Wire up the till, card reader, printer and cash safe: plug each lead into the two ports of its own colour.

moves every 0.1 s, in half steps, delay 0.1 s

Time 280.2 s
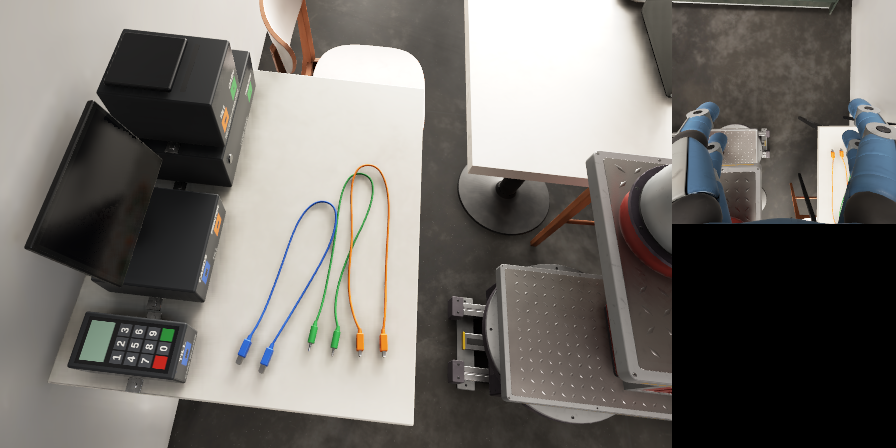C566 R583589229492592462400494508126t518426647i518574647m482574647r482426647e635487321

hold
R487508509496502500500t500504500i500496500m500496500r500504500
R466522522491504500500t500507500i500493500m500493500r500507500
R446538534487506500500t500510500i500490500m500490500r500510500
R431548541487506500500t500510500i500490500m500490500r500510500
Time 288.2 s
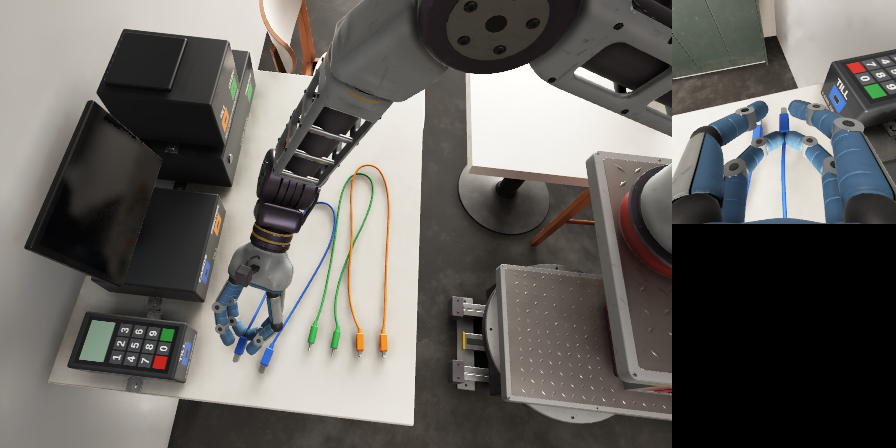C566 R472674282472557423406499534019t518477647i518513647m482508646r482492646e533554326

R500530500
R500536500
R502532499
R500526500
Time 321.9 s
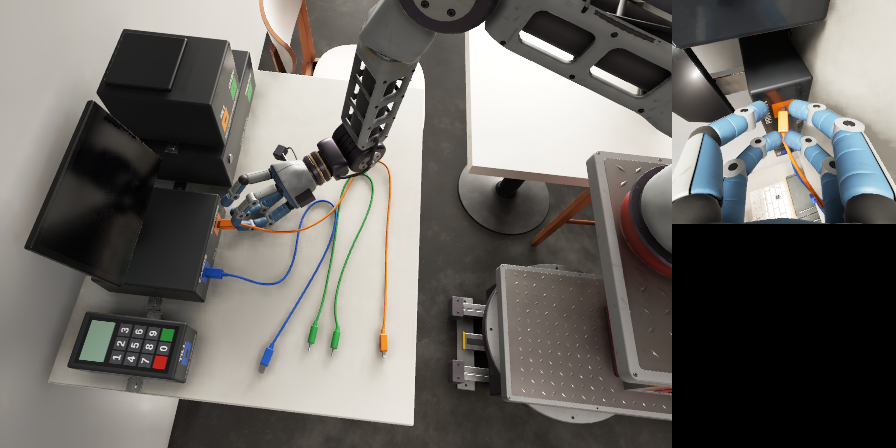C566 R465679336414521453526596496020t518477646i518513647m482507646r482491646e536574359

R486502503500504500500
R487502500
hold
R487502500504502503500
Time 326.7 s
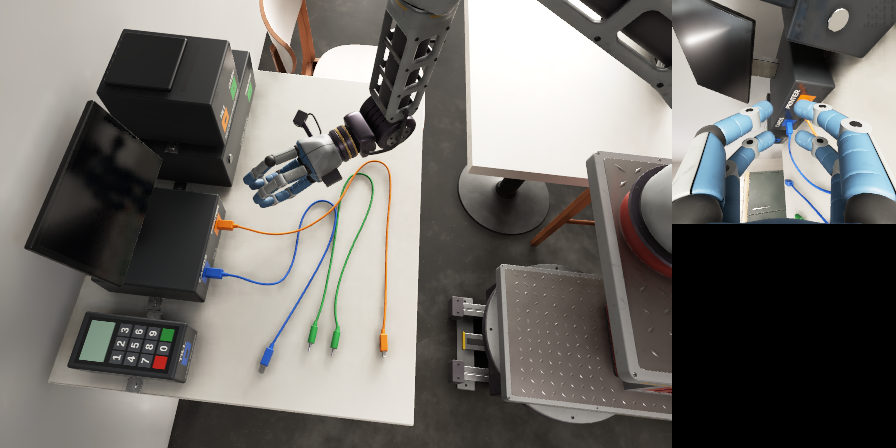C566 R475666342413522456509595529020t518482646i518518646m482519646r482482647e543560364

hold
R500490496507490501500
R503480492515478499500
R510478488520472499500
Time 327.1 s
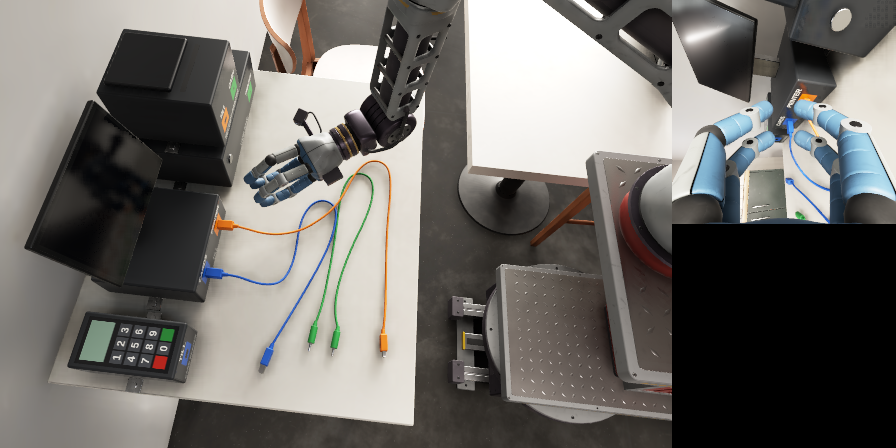C566 R476665342414522454508595531020t518482646i518518646m482518647r482482647e543559364

R516482483522470500500
R520488477523468502500
R522492473521468503500
R526496471521468503500
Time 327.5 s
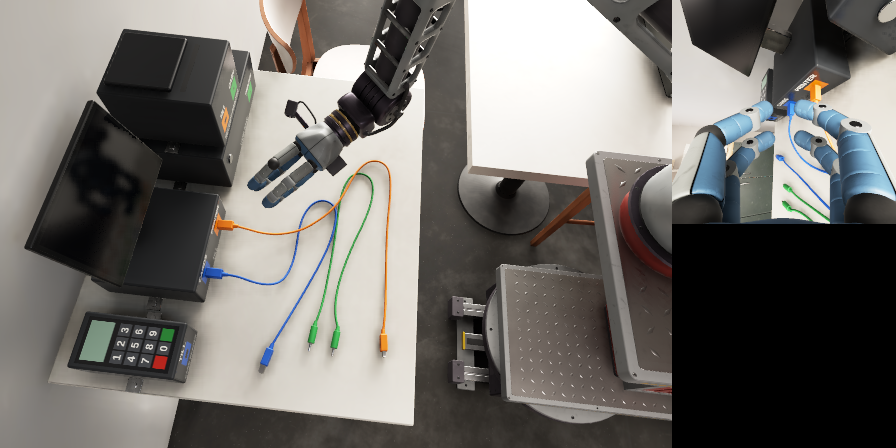C566 R479661338425530441499589546020t518482646i518518646m482518647r482482647e546551364

R528496470522468504500
R527498469521468505500
R527500469520470508500
R528500470520470508500
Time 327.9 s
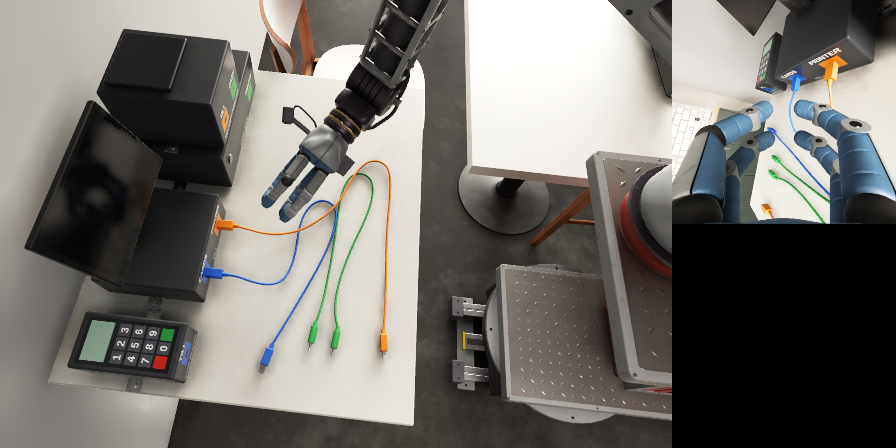C566 R485661331439538431485580558020t518482646i518518646m482518647r482482647e547547362

R528500470520468508500
R527500469521468510500
R527500469520468512500
R528502470518468513500
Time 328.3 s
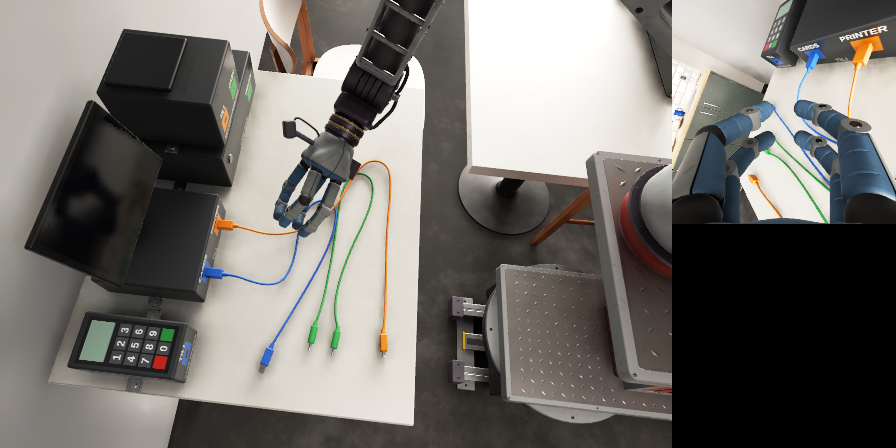C566 R491661325453546425466569564020t518482646i518518646m482518647r482482647e548544359

R528502470518468513500
R529500468516468514500
R529500470516470514500
R530502471514470515500
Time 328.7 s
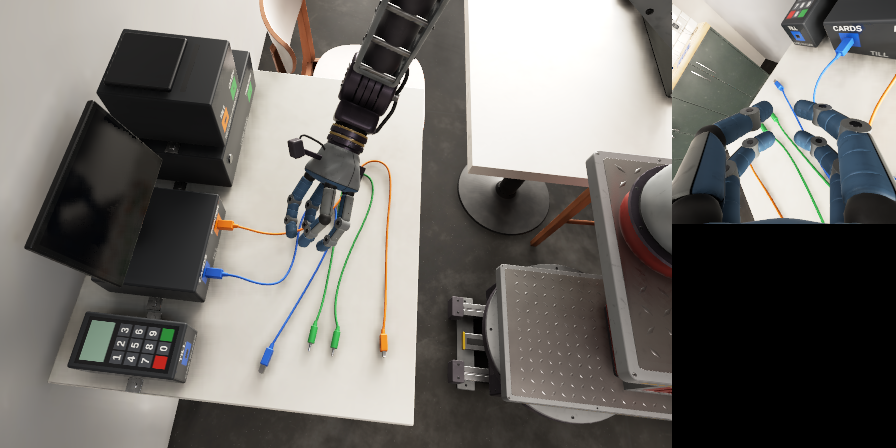C566 R498662318465552422444556561020t518482646i518518646m482518647r482482647e547541355

R531502469513468518500
R531502469513468518500
R531502469512468519500
R534502470510468520500
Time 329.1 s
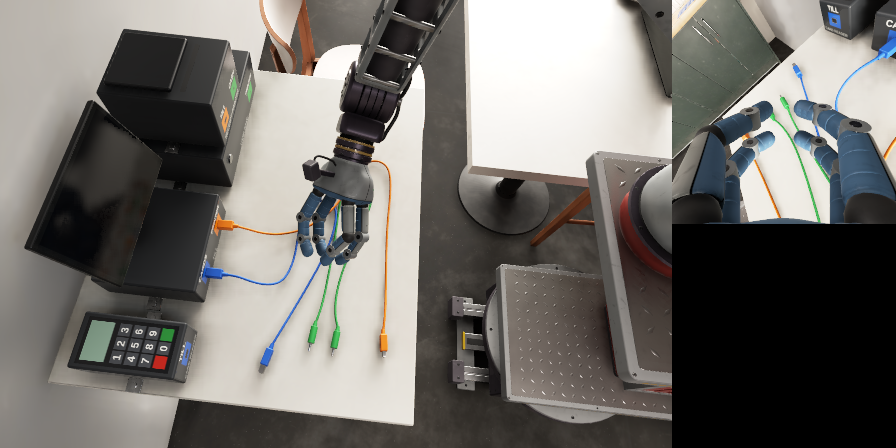C566 R505662311476556421425542552020t518482646i518518646m482518647r482482647e547538350

R534502470510470520500
R537502468510470520500
R537504468508468521500
R539506467506468521500
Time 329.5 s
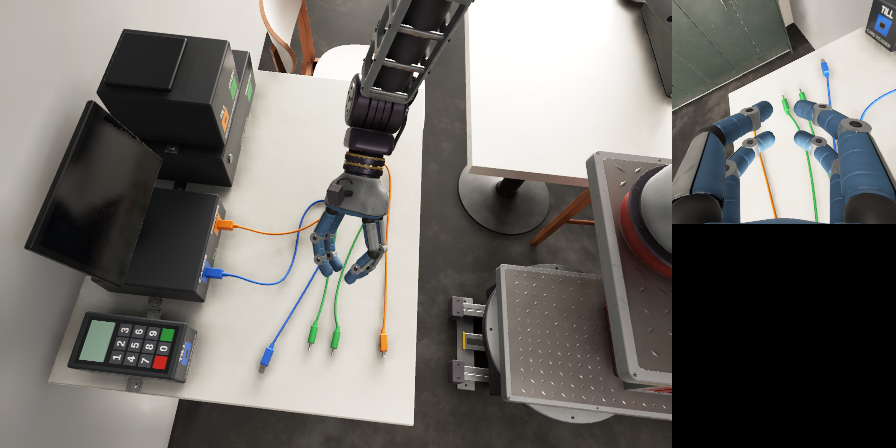C566 R512663305486560421410526536020t518482646i518518646m482518647r482482647e547536346

R538510465505468522500
R538514465504470521500
R537520468503472519500
R532526470501476515500
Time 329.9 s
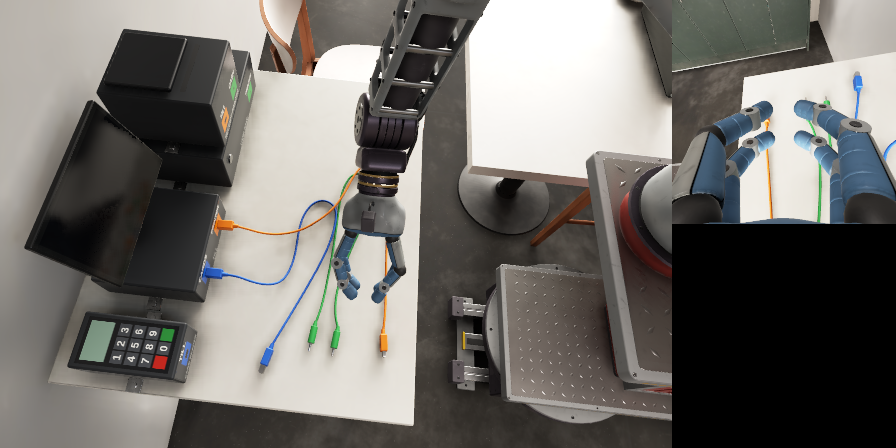C566 R521665298494561421402510515020t518482646i518518646m482518647r482482647e546535341

R525532474500482513500
R515536477
R510536484501496502500
R504524491
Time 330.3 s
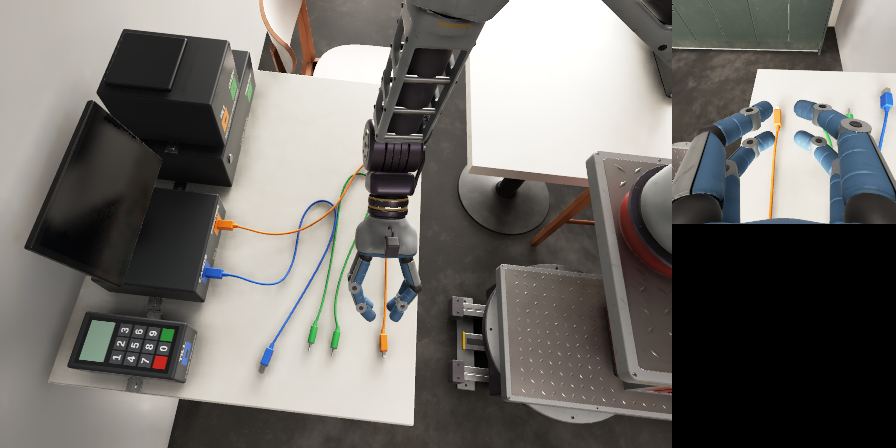C566 R526671292498561421400500502020t518482646i518518646m482518647r482482647e542540338

hold
hold
hold
R504510485
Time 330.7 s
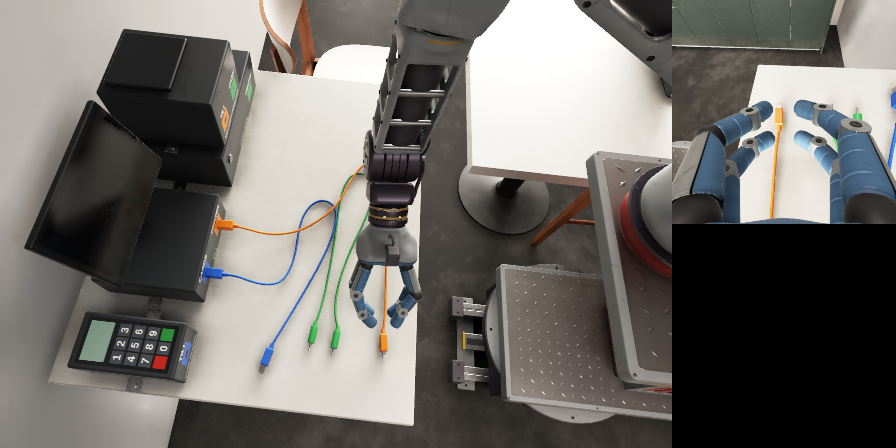C566 R527675291499562421400500501020t518482646i518518646m482518647r482482647e540543338

R510522470
R512532470
R508532480
R504528489
